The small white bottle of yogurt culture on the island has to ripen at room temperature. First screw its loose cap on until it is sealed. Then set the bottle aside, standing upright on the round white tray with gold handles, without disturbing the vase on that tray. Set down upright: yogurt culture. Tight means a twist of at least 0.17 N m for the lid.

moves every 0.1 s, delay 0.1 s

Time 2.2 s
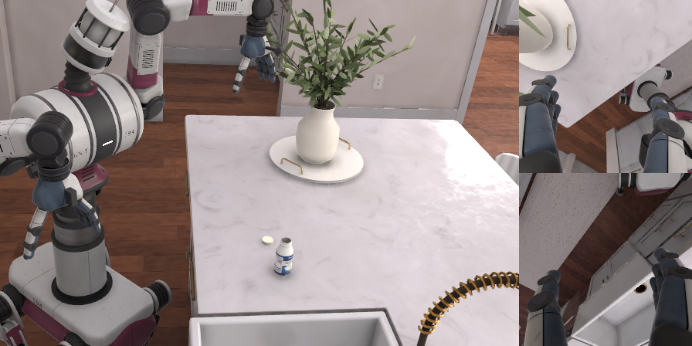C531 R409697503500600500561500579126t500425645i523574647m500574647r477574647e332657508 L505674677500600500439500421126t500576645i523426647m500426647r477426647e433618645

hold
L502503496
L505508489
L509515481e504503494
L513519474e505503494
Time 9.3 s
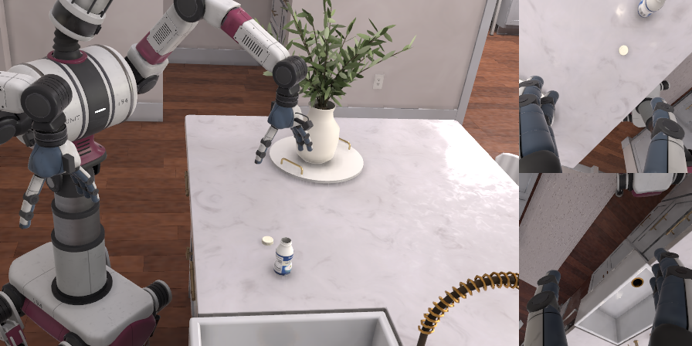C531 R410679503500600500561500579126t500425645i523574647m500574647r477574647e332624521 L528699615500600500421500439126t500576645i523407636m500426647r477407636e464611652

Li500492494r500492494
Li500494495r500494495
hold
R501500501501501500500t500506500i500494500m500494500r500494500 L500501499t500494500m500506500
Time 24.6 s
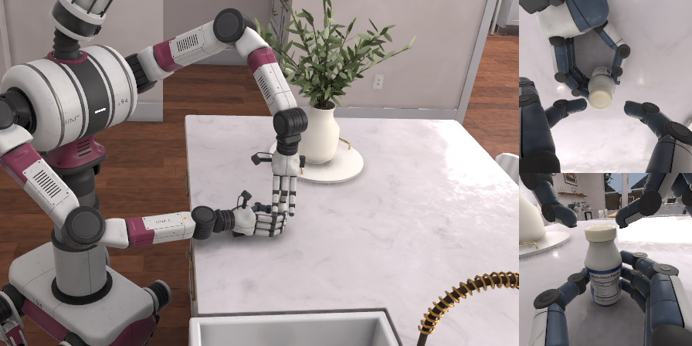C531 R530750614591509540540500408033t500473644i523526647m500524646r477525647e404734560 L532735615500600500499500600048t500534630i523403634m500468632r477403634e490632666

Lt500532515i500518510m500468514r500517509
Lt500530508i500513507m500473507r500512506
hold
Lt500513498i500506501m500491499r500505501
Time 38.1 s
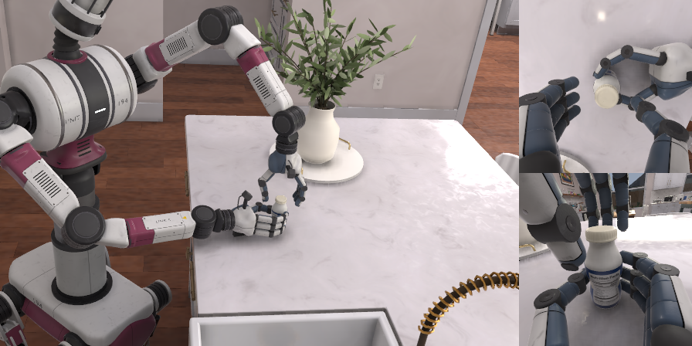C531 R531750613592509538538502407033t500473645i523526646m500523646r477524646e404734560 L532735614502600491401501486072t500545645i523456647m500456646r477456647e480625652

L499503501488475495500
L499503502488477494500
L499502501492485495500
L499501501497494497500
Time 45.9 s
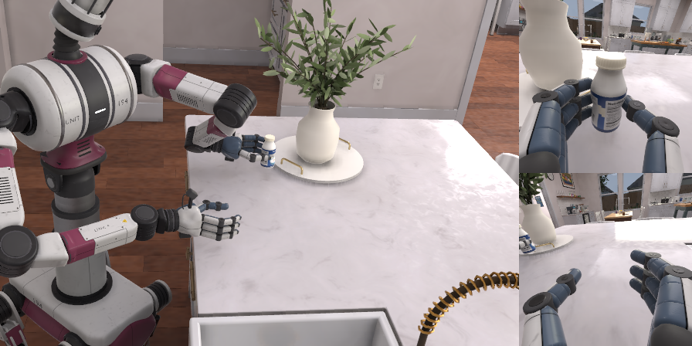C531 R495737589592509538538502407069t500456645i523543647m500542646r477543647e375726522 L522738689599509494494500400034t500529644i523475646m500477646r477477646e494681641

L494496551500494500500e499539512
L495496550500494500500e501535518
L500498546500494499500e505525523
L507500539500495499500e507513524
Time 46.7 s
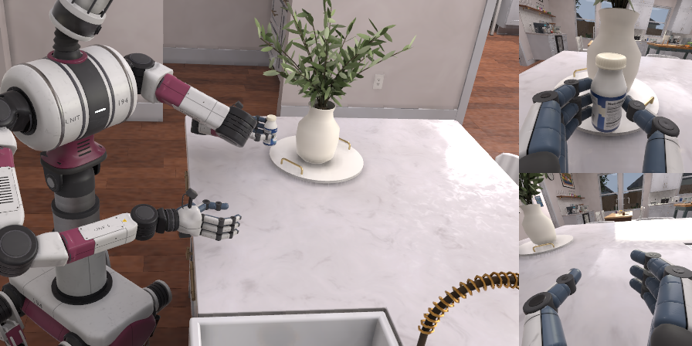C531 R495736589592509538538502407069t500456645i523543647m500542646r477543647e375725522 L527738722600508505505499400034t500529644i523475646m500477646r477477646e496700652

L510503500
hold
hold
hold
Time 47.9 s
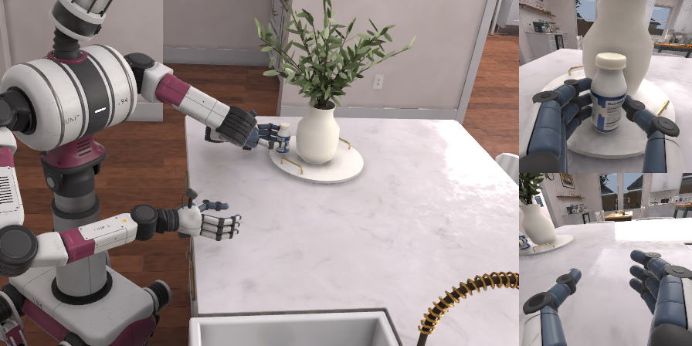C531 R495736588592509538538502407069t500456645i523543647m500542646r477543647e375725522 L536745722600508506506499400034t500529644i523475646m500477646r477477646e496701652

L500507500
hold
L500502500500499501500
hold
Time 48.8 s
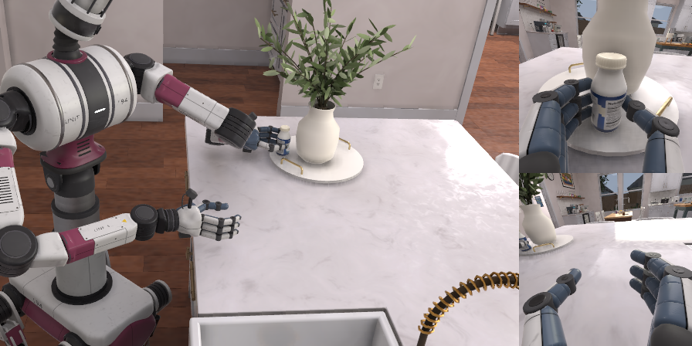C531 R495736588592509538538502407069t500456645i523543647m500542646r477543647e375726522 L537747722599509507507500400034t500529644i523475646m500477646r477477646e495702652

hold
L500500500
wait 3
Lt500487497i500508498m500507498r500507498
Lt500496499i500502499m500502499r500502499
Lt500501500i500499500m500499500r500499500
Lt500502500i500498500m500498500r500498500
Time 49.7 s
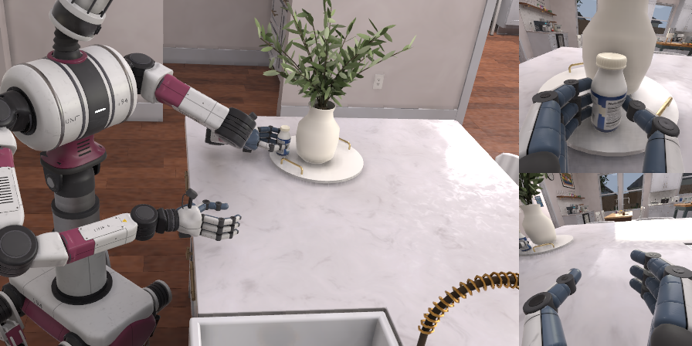C531 R495736588592509538538502407069t500456645i523543647m500542646r477543647e375726522 L537747722599509507507500400036t500530645i523474646m500477646r477476646e495702652

Lt500503500i500497500m500497500r500497500
Lt500504500i500495500m500495500r500495500
Lt500514500i500486500m500484500r500485500
Lt500512500
Lt500507500i500491500
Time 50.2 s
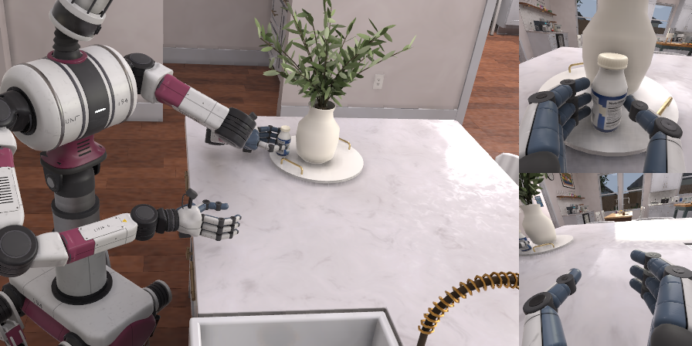C531 R495736588592509538538502407069t500456645i523543647m500542646r477543647e375726522 L537747722599509507507500400054t500538645i523465647m500467647r477466646e495702652

hold
hold
hold
L498500500
L491498499
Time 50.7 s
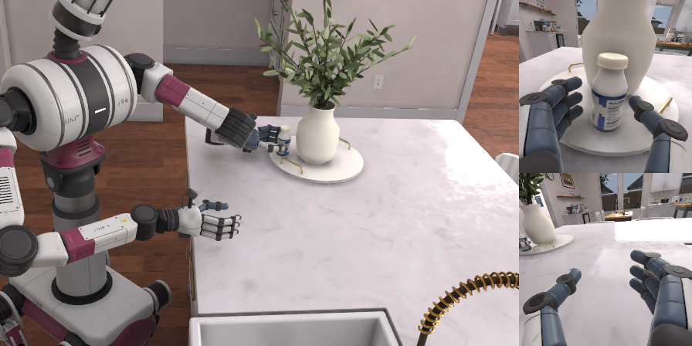C531 R495736588592509538538502407069t500456645i523543647m500542646r477543647e375726522 L537747722599509507507500400065t500543645i523460647m500460646r477460646e495702652

L482496499
L473492498
L467489498
L465487498e498508503
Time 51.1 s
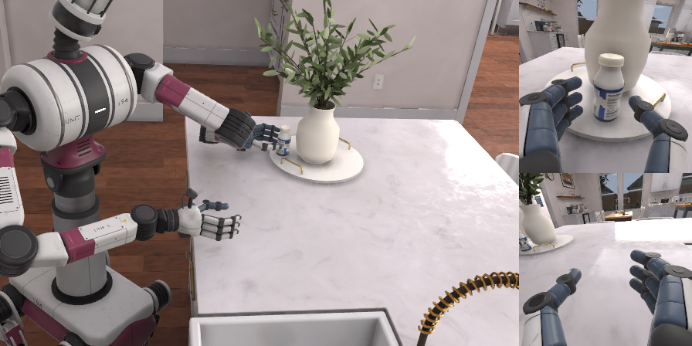C531 R495736588592509538538502407069t500456645i523543647m500542646r477543647e375726522 L530745722599509507507500400065t500543645i523460647m500459646r477460646e495702652

L465487498e492518498
L469489499e484530490
L474491498500501499500e478535486
L480492498e479530489
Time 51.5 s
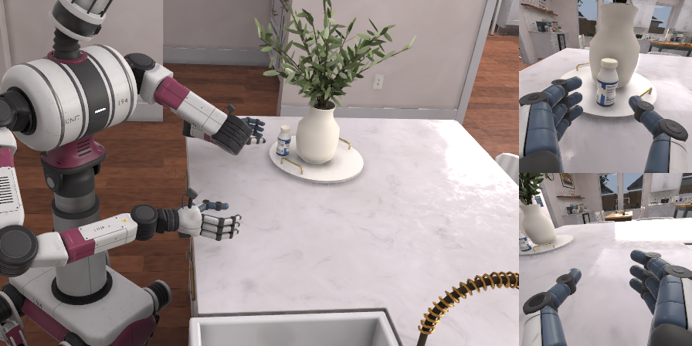C531 R495736589592509538538502407069t500456645i523543647m500542646r477543647e375726522 L515740721599510507507500400065t500543645i523459647m500459646r477460646e492709650

L485494499e484521492
Le491512496
hold
L500500500
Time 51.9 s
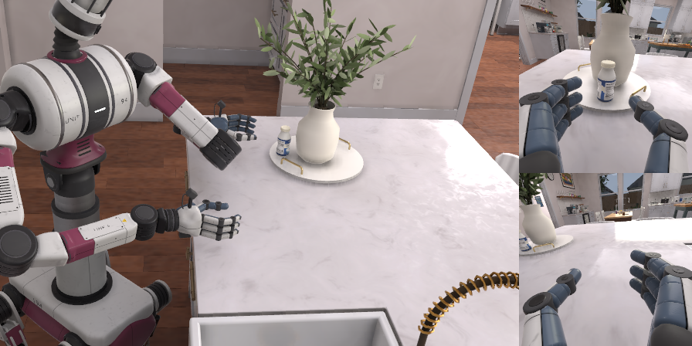C531 R495736589592509538538502407069t500456645i523543647m500542646r477543647e375726522 L509737721599509506506500400065t500543645i523459647m500459646r477460646e485718647

hold
hold
hold
hold
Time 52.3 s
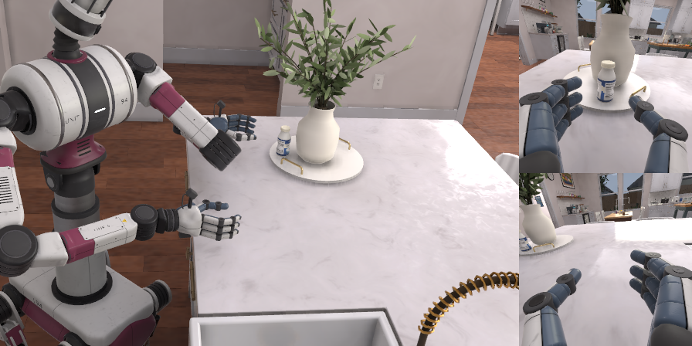C531 R495736589592509538538502407069t500456645i523543647m500542646r477543647e375726522 L509737721599509506506500400065t500543645i523459647m500459646r477460646e485718647

hold
hold
hold
hold
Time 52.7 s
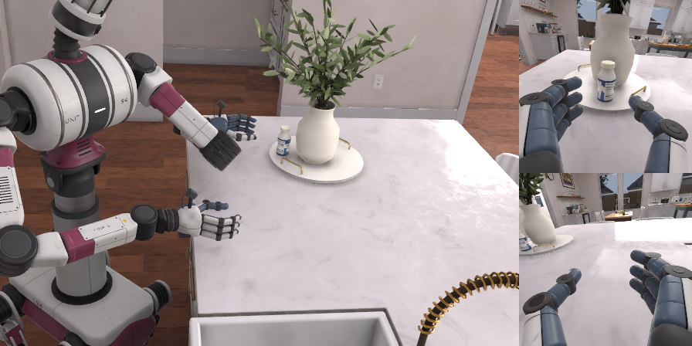C531 R495736588592509538538502407069t500456645i523543647m500542646r477543647e375726522 L509737721599509506506500400065t500543645i523459647m500459646r477460646e485718647

hold
hold
hold
hold
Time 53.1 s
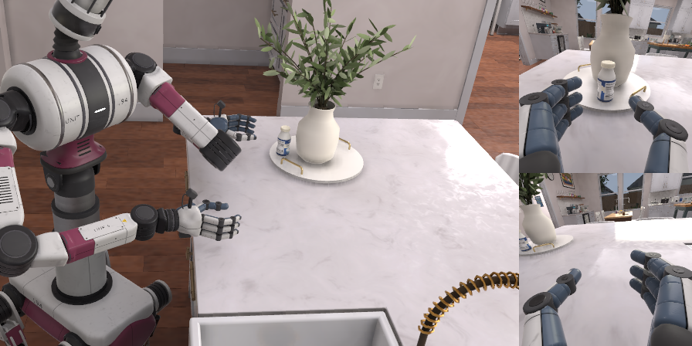C531 R495736588592509538538502407069t500456645i523543647m500542646r477543647e375726522 L509737721599509506506500400065t500543645i523459647m500459646r477460646e485718647

done
